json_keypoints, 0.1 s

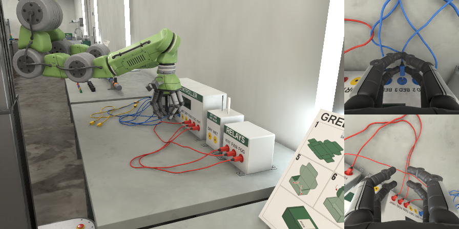R 467 -370 146, 0 0 -100, -67 74 0, 22, tips 18 -19 147, 18 19 146, -18 19 147, -18 -19 146. L 577 -30 52, 0 0 -100, 2 100 0, 0, tips 18 4 147, 18 -5 147, -18 -9 146, -18 14 146. Base. Camera 122 -1333 454, 34 90 -29, 94 -35 0
{"right": {"points": [467.2, -369.9, 266.5, 481.7, -385.5, 146.5, 453.2, -354.0, 146.5], "thumb": [18.4, -19.0, 146.6], "index": [18.4, 19.5, 146.4], "middle": [-18.4, 19.0, 146.6], "ring": [-18.4, -19.1, 146.3]}, "left": {"points": [577.1, -30.7, 172.3, 577.4, -20.3, 52.4, 577.0, -40.3, 52.3], "thumb": [18.1, 4.3, 146.6], "index": [18.4, -5.1, 147.0], "middle": [-18.4, -9.2, 146.1], "ring": [-18.4, 13.6, 145.9]}, "base": [0.0, 0.0, 0.000]}

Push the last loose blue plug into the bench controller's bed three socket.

{"right": {"points": [467.3, -369.8, 266.5, 481.8, -385.6, 146.5, 453.1, -353.8, 146.5], "thumb": [18.4, -19.1, 147.4], "index": [18.4, 19.7, 146.2], "middle": [-18.4, 18.6, 146.6], "ring": [-18.4, -18.6, 146.3]}, "left": {"points": [582.3, -29.6, 170.7, 583.2, -19.9, 50.7, 582.5, -39.9, 50.7], "thumb": [18.2, -17.0, 134.0], "index": [18.4, 24.8, 128.6], "middle": [-18.4, 19.7, 129.5], "ring": [-18.4, -14.9, 131.3]}, "base": [0.0, 0.2, 0.000]}
